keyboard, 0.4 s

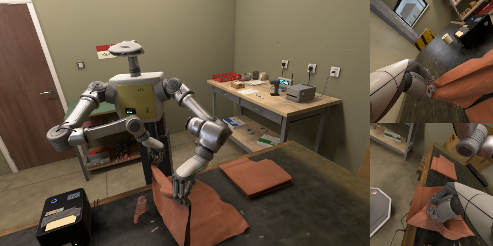R -199 613 885, -17 98 -1, 98 17 5, 0, tips 19 53 132, 27 63 138, 5 57 135, -12 52 132. L -38 510 507, -5 97 -24, 84 17 51, 0, tips 19 -52 130, 27 -64 136, 5 -58 135, -11 -54 131. Base. Camera 768, -3 42 91, 100 8 0

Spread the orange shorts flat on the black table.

R> d21 f7 w9 q2 j2 L> d36 f12 w13 k2 e1 j2
